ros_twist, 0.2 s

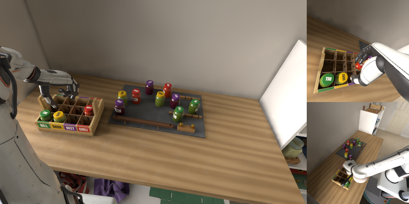R 534 219 172, -1 -4 -100, 87 -49 1, 61, tips 22 25 177, 34 107 178, 9 107 178, -14 57 93, -30 56 85. Base. Camera -43 -206 743, 74 2 -67, 9 -99 7

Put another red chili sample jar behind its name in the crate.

twist: {linear: {x: 0.134, y: -0.185, z: 0.029}, angular: {x: -0.09, y: 0.07, z: -0.03}}
gripper: {position: 0.060}
thumb: {thumb_x: 0.000, thumb_y: 0.000, thumb_z: 0.000}
index: {index_x: 0.000, index_y: 0.000, index_z: 0.000}
middle: {middle_x: 0.000, middle_y: 0.000, middle_z: 0.000}
ring: {ring_x: 0.000, ring_y: 0.000, ring_z: 0.000}
little: {little_x: 0.000, little_y: 0.000, little_z: 0.000}
cmd_vel: {linear: {x: 0.000, y: 0.000}, angular: {z: 0.00}}
